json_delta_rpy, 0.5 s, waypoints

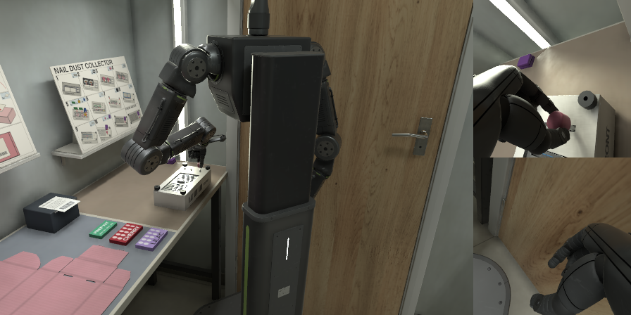R 124 -213 525, -13 22 -97, 89 -41 -22, 22, tips 12 15 104, 13 64 105, 5 37 62, -9 34 55, -18 33 49. L 342 71 857, 0 0 -100, -100 9 0, 8, tips 12 -25 104, 13 -53 105, 6 -38 53, -8 -34 48, -18 -34 44. Base. Camera -882 588 1400, 81 -46 -36, -48 -88 2

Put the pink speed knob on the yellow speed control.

{"right": {"position": {"x": -0.2, "y": 0.0, "z": 0.0}, "thumb": {"thumb_x": -0.1, "thumb_y": 0.0, "thumb_z": 0.0}, "index": {"index_x": -0.1, "index_y": 0.1, "index_z": 0.0}, "middle": {"middle_x": 0.0, "middle_y": -0.6, "middle_z": -0.1}, "ring": {"ring_x": 0.0, "ring_y": 0.0, "ring_z": 0.1}, "little": {"little_x": 0.5, "little_y": 0.1, "little_z": -0.5}}, "left": {"position": {"x": -0.1, "y": -0.7, "z": -13.6}, "rotation": {"roll": -0.1, "pitch": 0.0, "yaw": 0.0}, "grip": 0.00, "thumb": {"thumb_x": 1.1, "thumb_y": -11.1, "thumb_z": -3.5}, "index": {"index_x": 1.9, "index_y": 11.5, "index_z": -3.7}, "middle": {"middle_x": 0.0, "middle_y": 0.0, "middle_z": -0.1}, "ring": {"ring_x": -0.1, "ring_y": -0.1, "ring_z": -0.2}, "little": {"little_x": 0.3, "little_y": 0.0, "little_z": 0.0}}}
